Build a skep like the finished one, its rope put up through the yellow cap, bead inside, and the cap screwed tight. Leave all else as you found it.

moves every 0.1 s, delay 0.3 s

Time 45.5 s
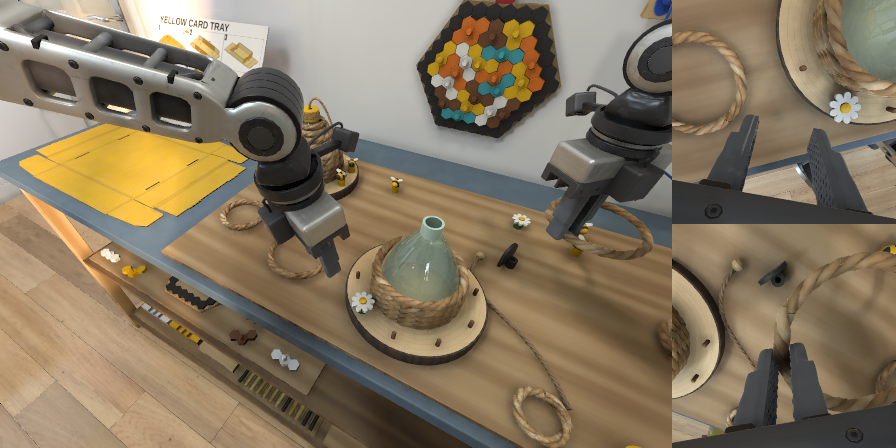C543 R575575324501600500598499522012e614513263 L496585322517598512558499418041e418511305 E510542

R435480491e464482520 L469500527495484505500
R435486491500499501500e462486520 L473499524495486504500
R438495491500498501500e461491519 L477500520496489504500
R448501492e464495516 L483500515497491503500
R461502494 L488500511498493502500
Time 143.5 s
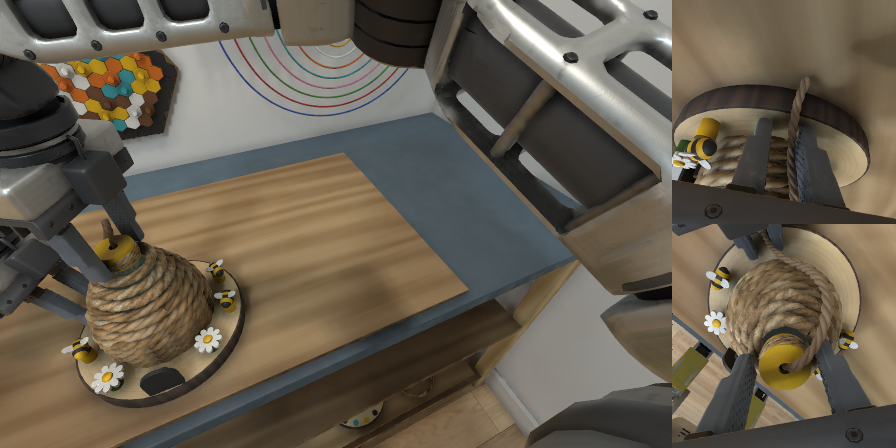C544 R443568305500600500492500600047e515510313 L422599307550586497507500600020e382540239 E476543

hold
hold
hold
hold
R499500501
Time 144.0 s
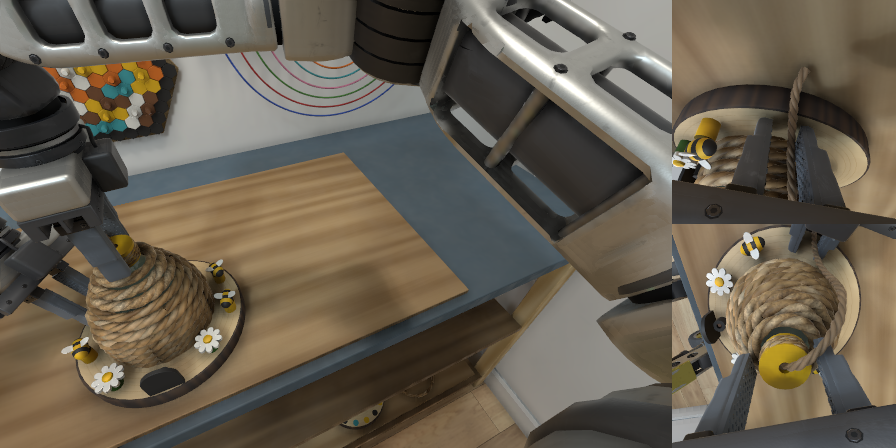C544 R443568305500600500454500589047e515512314 L422599307550586497507500600020e382540239 E476543

hold
R499501501
hold
hold
hold
R500500500500500500479
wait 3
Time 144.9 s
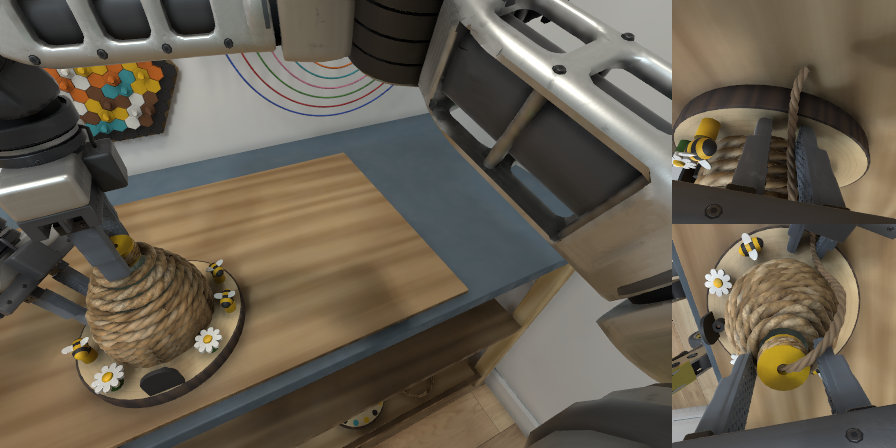C544 R443568305500600500455500589047e514512314 L422599307550586497507500600020e382540239 E476543

R499500501500511500500e499495498
R499500501500530500500
R500500501500545500500
R500500500500552500500e500491496
R500500500500546500500
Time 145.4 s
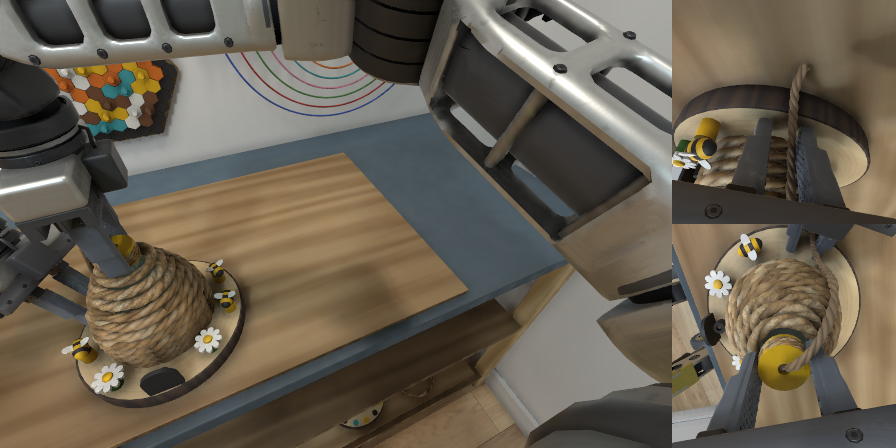C544 R443568305500600500467500594036e514511314 L422599307550586497507500600020e382540239 E476543

R499500500500531500500
R499500500500521500500
R499500500500518500500e500496498
R500500500500518500500
R500500500500498500500 L500500500500500500500
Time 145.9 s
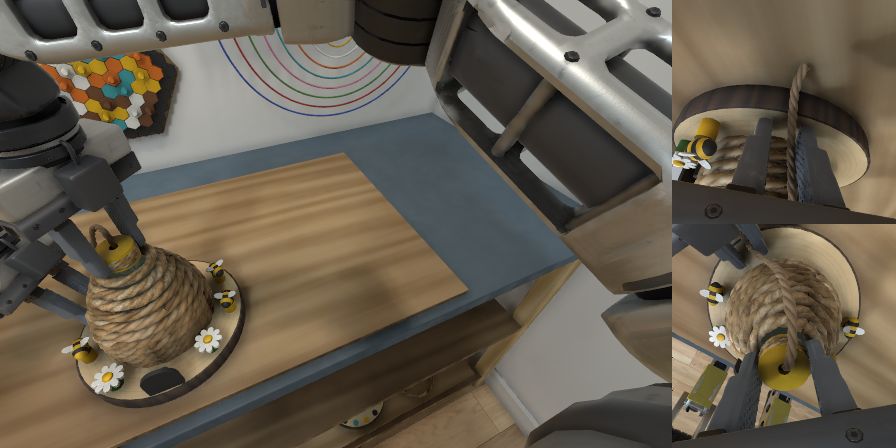C544 R443568305500600500538500593036e514508313 L422599307550586496507500600020e382540239 E476543

hold
hold
hold
hold
R500500500500517500500 L499503500
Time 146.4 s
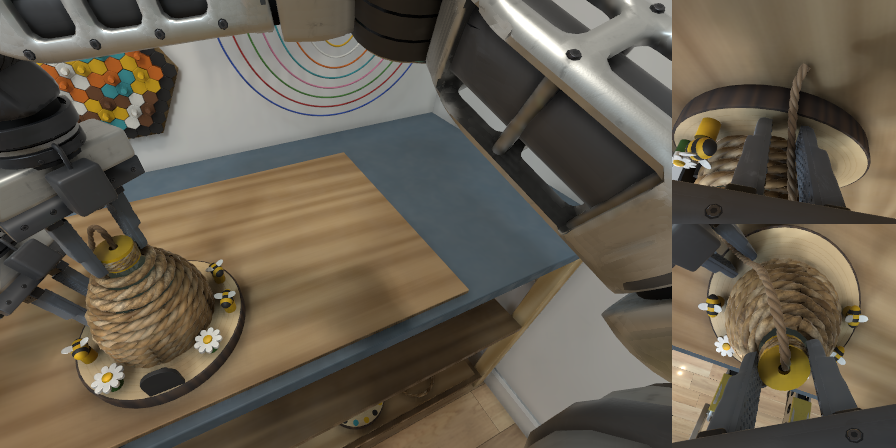C544 R443568305500600500549500587036e515508312 L423599307550586496507500600021e382540238 E476543

R500500500500534500500 L499505500500500501500
R500500500500537500500e499491495
R499500500500533500500
R499500500500520500500
R499500500500507500500
hold
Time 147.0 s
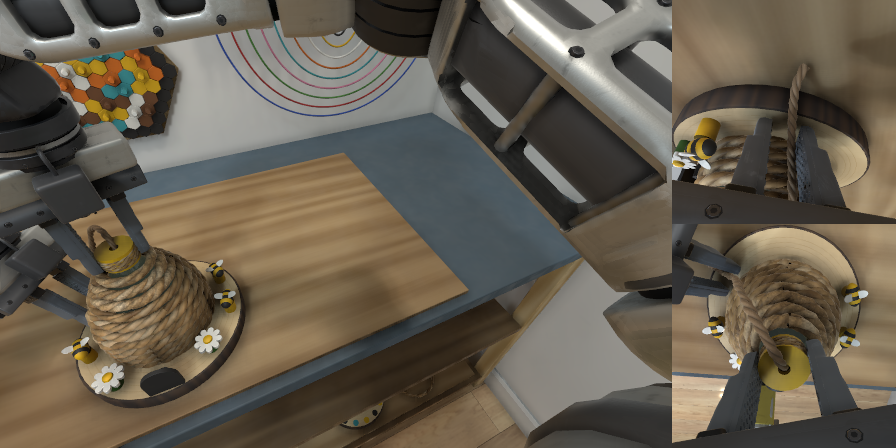C544 R443568305500600500582500557036e514505311 L422599307550586497507500600021e382540239 E476543

hold
R499500500500500500524
hold
hold
hold
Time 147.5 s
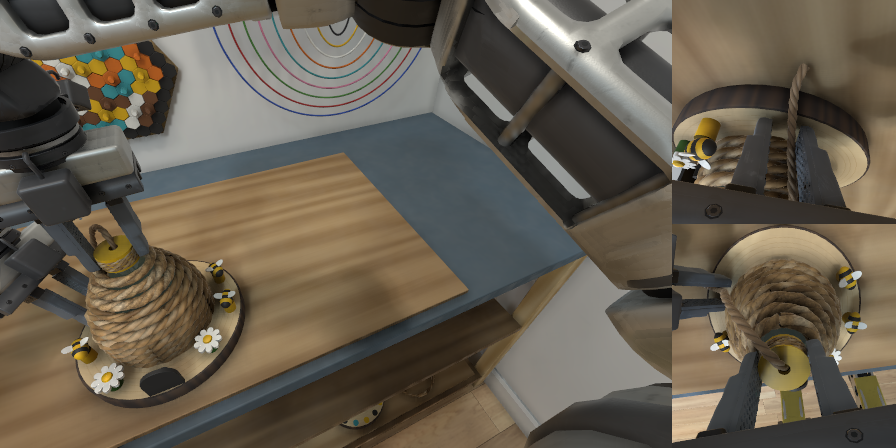C544 R443568305500600500588500547036e514505311 L422599307550586497507500600021e382540239 E476543

R500495501 L496500500
R500484501 L491490500
R501473500 L484476501
R502465500 L476465501500501501500
R512466502500499500500 L473460492501509503500
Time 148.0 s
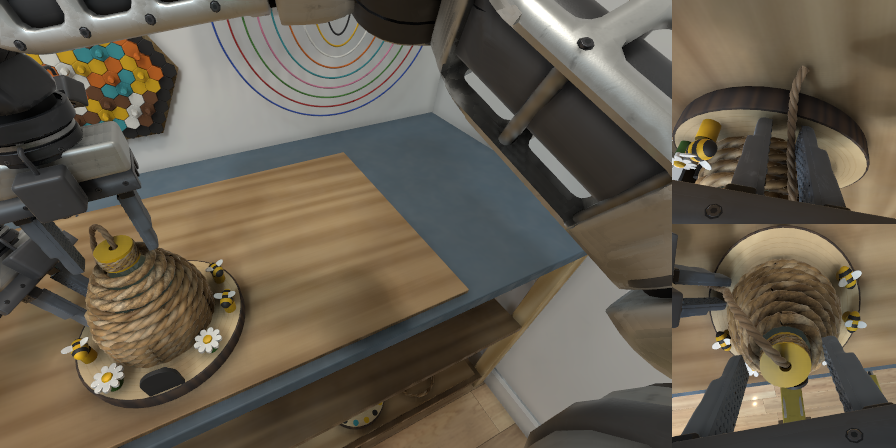C544 R443566305500600500588500547060e514504310 L421598307550587496507500600021e382540238 E476543

R530474504500497500500e529483506 L476457478502522508500
R546485506500495500500e544485512 L483458467503533513500e497474489
R554494508500494500500e552492516 L489461461506540515500e496475483
R557500508499493499500e556498515 L491465458508543514500e494480475
R559501508499493499500e557502512 L492465458510543513500
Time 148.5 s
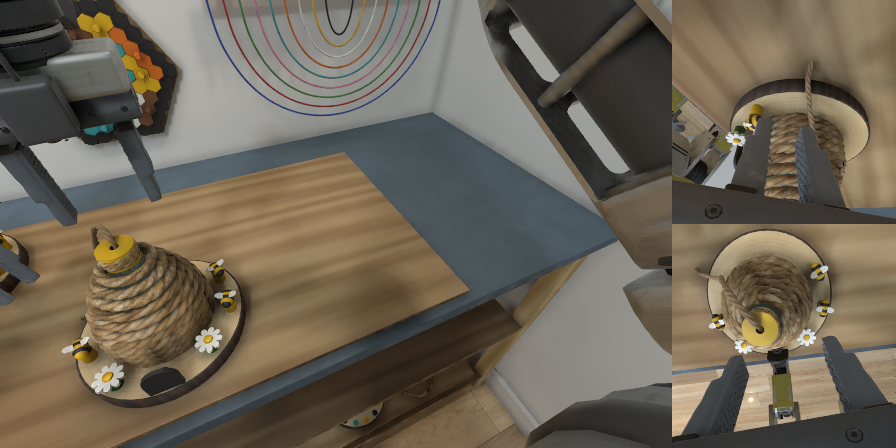C544 R452550307500600501587500549060e522497310 L409578301541591489529499596021e381532236 E476543

R557501507500494499500e556505508 L493465461512542511500
R552502507500494500500e551506503 L494467465513540508500
R542502506500495500500 L495473471511534506500
R530501505500497499500 L497481479508525504500
R518501503500498499500 L499489488505515502500
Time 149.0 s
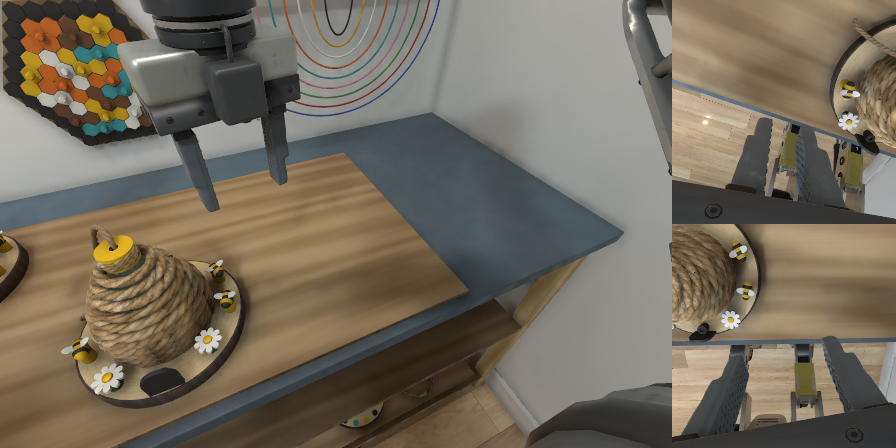C544 R483550310500600500580500560060e552496317 L404558279506599490589499546021e377522221 E476543

R507501501 L500496495
hold
hold
R489501498499494500500 L502508506497491499500
R477501497499488500500 L504517512494482498500
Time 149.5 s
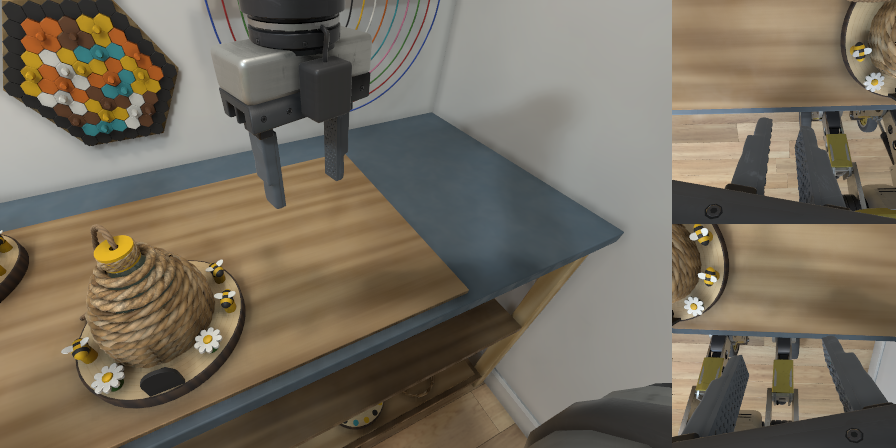C544 R495550312500600500577500563060e567499317 L403550271499600500599501516021e376522210 E476543

R463502496500481499500 L507527519491472496500
R454502494501475500500e452499502 L510533524489463494500
R447503493500472500500e447501499 L511536527488459492500
R444503492500471500500e444505496 L513537529489457490500
R442503492500470501500e443509493 L514538531492456488500
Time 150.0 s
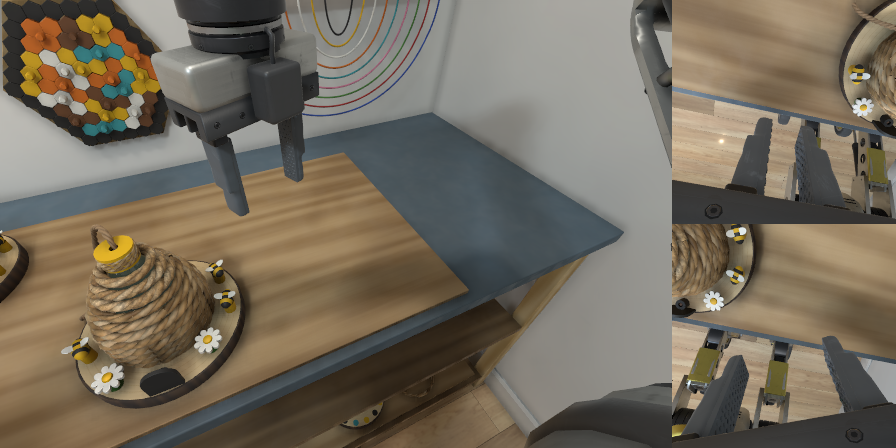C544 R480551310500600500557500582060e551499318 L406561279508599488584500554021e377523220 E476543

R443503492500470501500e445511488 L514538532494457486500
R449508493500473501500e451512486 L514538533496458486500
R459514494500477501500 L514538532498460487500
R476521497500487501500 L516534524500472490500
R491525499501495501500 L517530514501485494500
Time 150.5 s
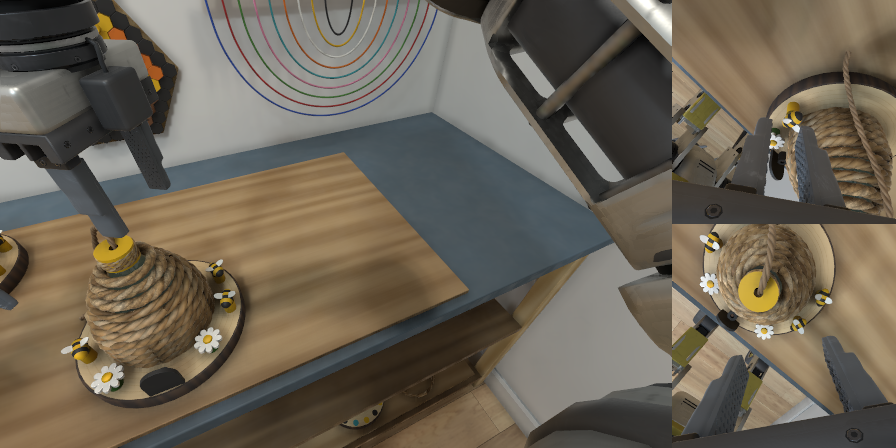C544 R452552306501600500510500600060e526502315 L413580294537592490526500597021e378529229 E476543

R499523501 L516524507501494498500
R501518501 L511518502e501505502
R500513500 L505513500e500500500
R500510500 L501509500
R500506501 L501508500500500500500
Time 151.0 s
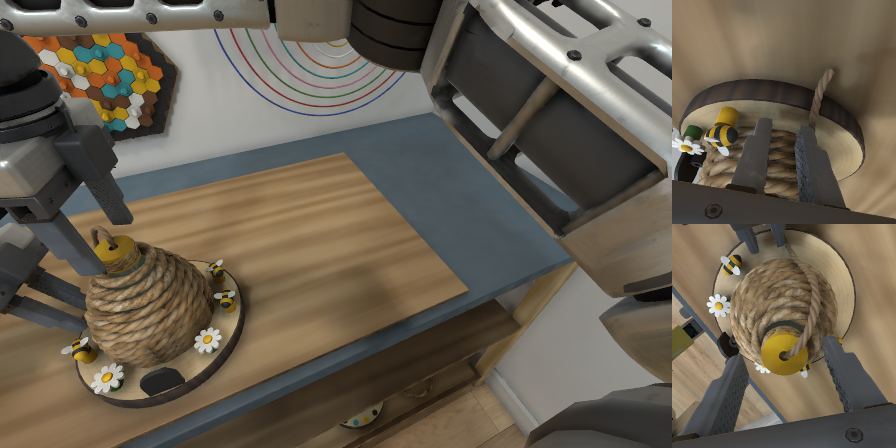C544 R443564305500600500492500600060e514509313 L422597303550587504490501599021e379539231 E476543

hold
hold
hold
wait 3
R500500502
hold
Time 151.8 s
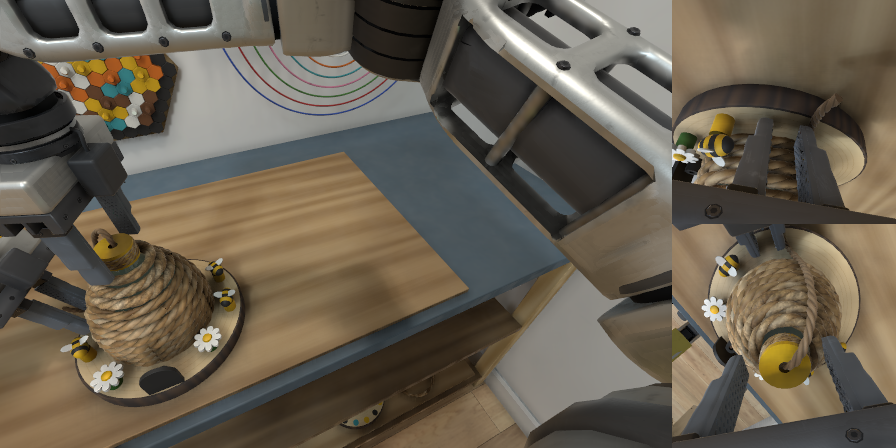C544 R443567305500600501492499600060e514511314 L422597304550587506489499599019e379538231 E476543

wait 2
R499500501499500500460
R499500501499500500460
R500501500500500499460
R500501501501500500464e499496499
R500501501500500500500e499495499
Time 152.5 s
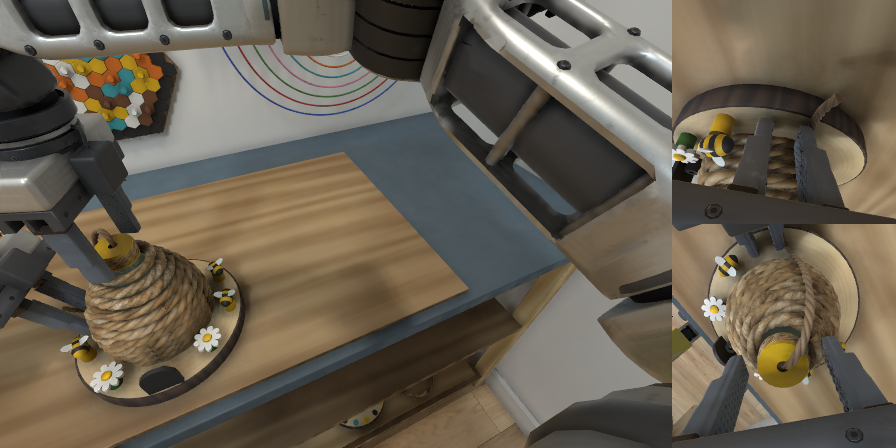C544 R443567306500600500493500600047e515511314 L422597304550587506489499599019e379538231 E476543

Re499499500
hold
hold
hold
hold
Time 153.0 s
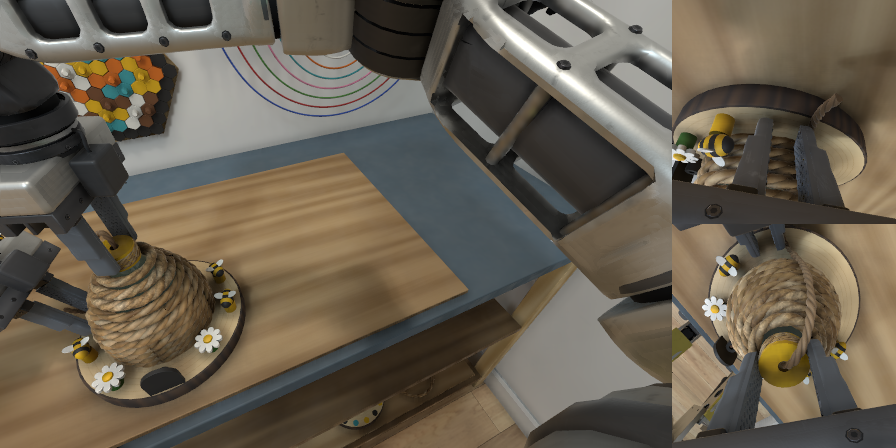C544 R443567306500600500492500600036e514511314 L422598304550586506489499599020e379538231 E476543

R500501501500511500500
R500501501500531500500
R500501502500546499500e501493497
R500501502500552499500
R500501502500555500500e500490496
R500501502500555500500
R500501501500556500500e500489495
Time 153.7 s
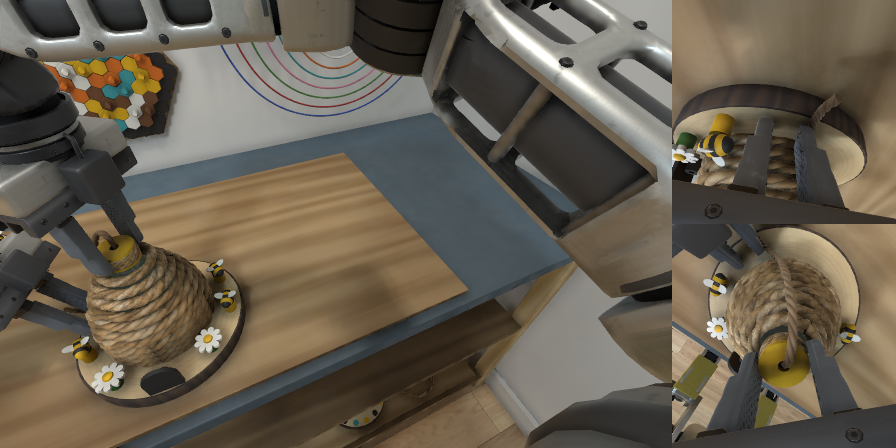C544 R443567306500600500532500595037e514510314 L422598304550586506489499599020e379538231 E476543

R500501502500555500500
R500501502500552500500
R500501501500547500500e500490494
R500501501500534500500
R500501501500516500500
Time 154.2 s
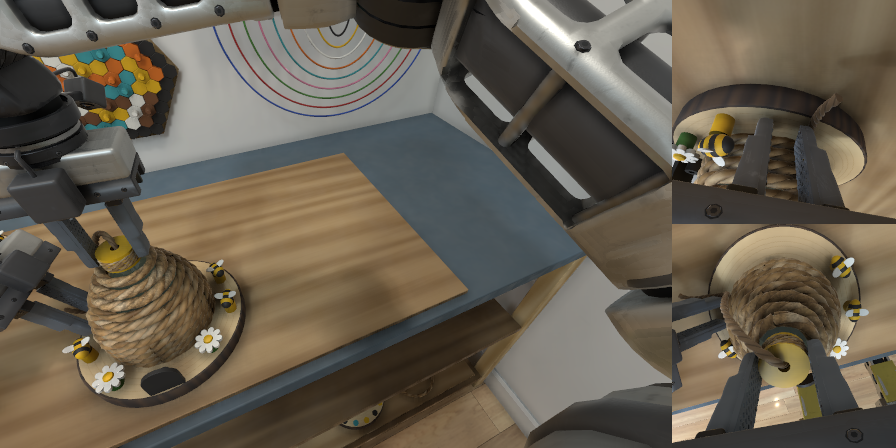C544 R443568306500600500598500522037e514505311 L422598304550586506489499599020e379539231 E476543

hold
hold
R500501501500501500524
hold
hold
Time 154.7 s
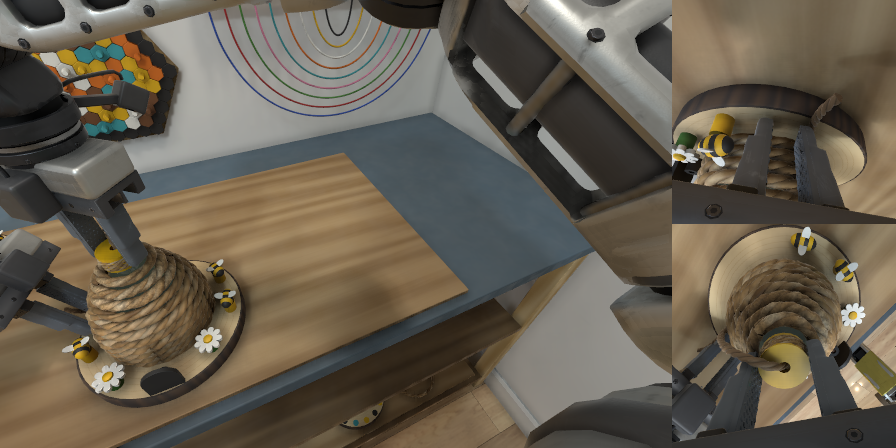C544 R443568306500600500596500473036e514502309 L422598304550586506489499599020e379538231 E476543

hold
R500499501 L500506499
R500489501 L495497499
R500478500 L488485498
R500469500500499500500 L478469496499502501500
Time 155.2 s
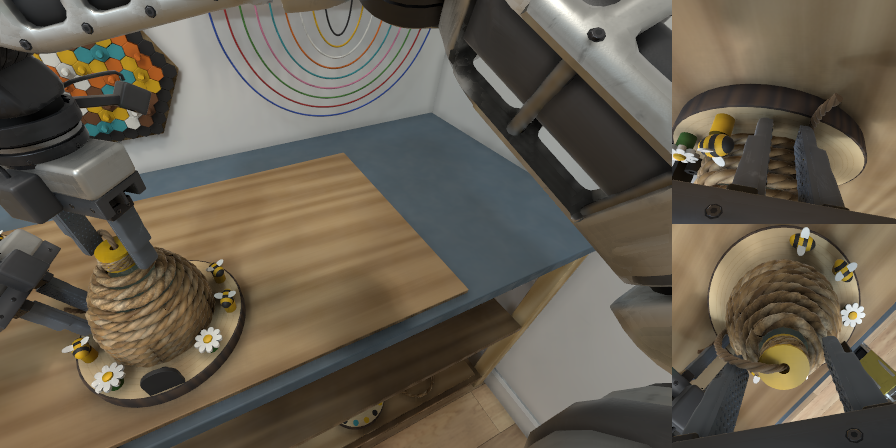C544 R443568306500600500596500472060e514502309 L422598304550586506489499599020e379538231 E476543

R504464500500497500500 L471458492500506502500
R520470503500489500500e520484502 L474456481500520507500
R538480506500480499500e536486510 L482458471501534512500
R551490507500473500500e548493517 L489462467503543515500
R556498507500470500500e555501519 L491465465506546515500
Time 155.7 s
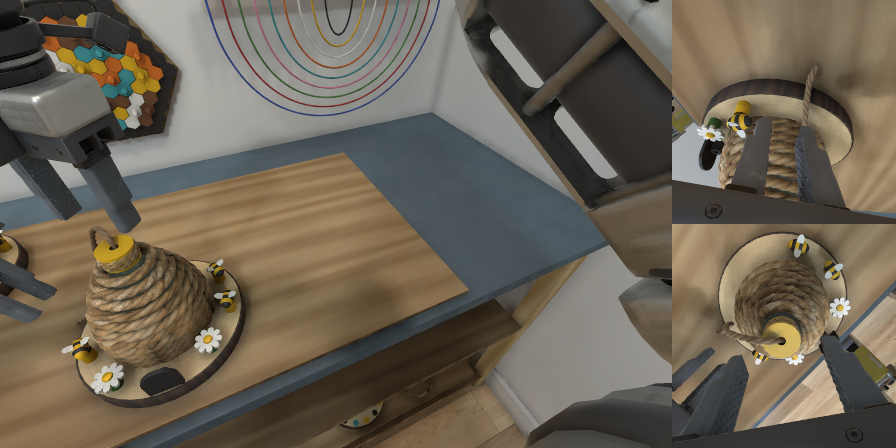C544 R445553306499600500597501477060e517497308 L412584300548588502497500600021e378534228 E476543

R558502508500469500500e557506517 L492466466508547514500
R558502508500469499500e556509513 L492466468510547512500
R554502507500471499500e552511509 L493467471511545510500
R547502506499474499500e546513505 L494470473512541508500
R536502505499480499500e535511502 L496477480510532505500
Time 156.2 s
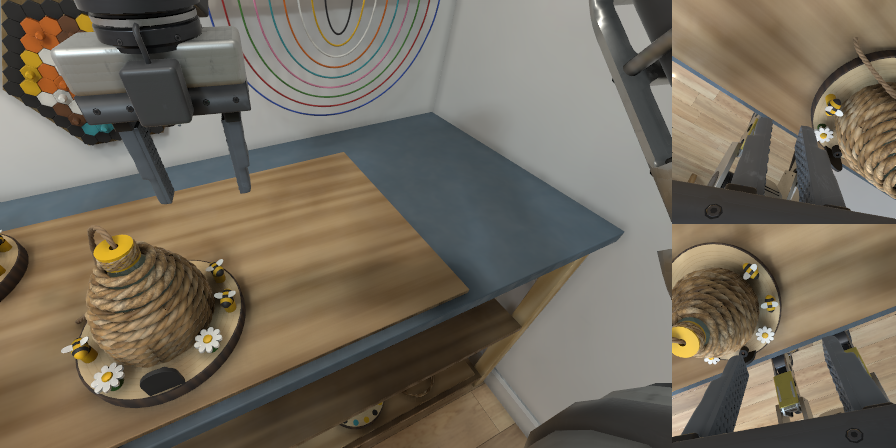C544 R474549310499600501596501529060e543494315 L406563282515598486571499570021e378524223 E476543

R524501504500486499500 L498485487506522502500
R512501502500493499500 L499493494503511501500
hold
hold
hold
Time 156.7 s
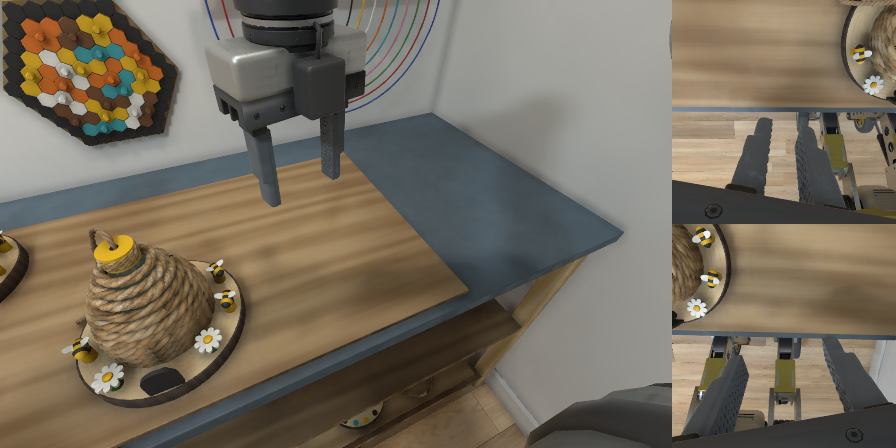C544 R494550312500600500577500564060e566500318 L403550271500600500599500516021e376522210 E476543

hold
hold
R500500500
hold
R500500499
L500500500500501500500
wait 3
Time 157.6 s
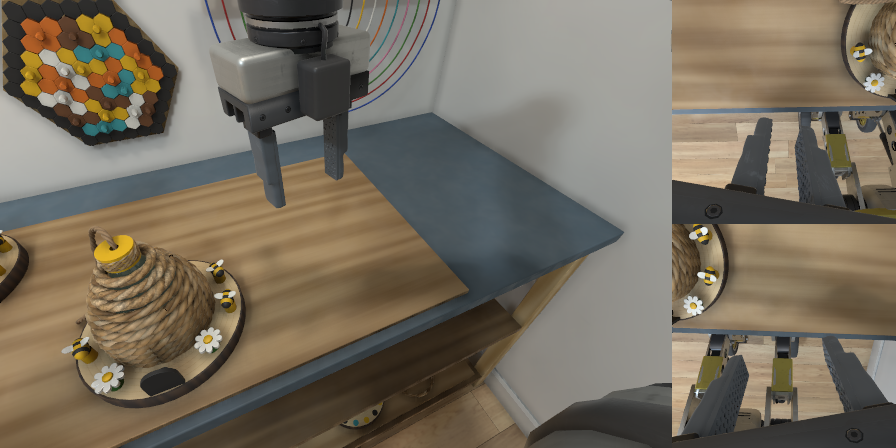C544 R495550312500600500577500563060e566500318 L403550271500600500599500516021e376522210 E476543

hold
hold
hold
hold
hold
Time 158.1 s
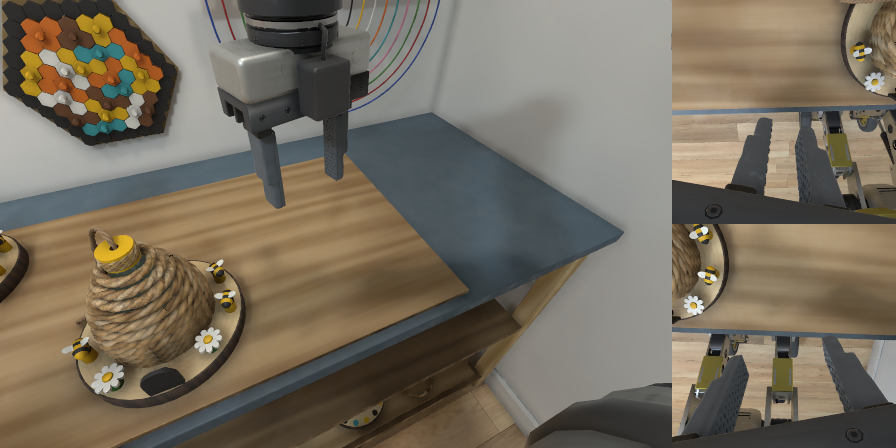C544 R494550312500600500577500563060e566500318 L403550271500600500599500516021e376522210 E476543

hold
hold
hold
hold
hold
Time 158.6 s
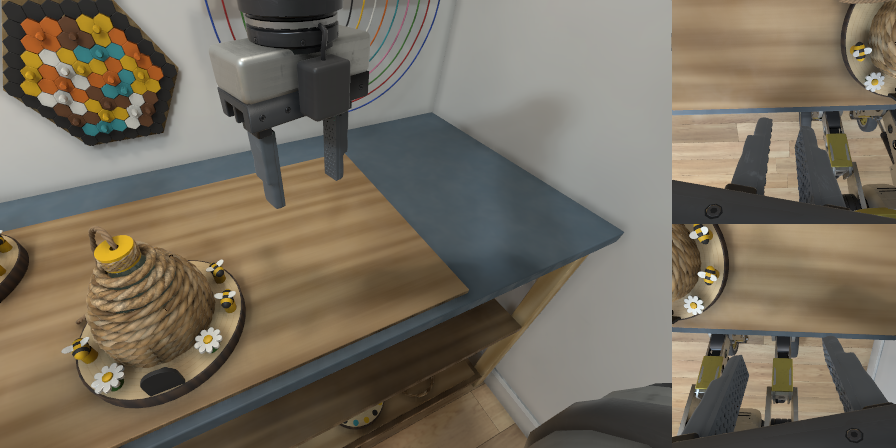C544 R494550312500600500577500563060e566500318 L403550271500600500599500516021e376522210 E476543

done
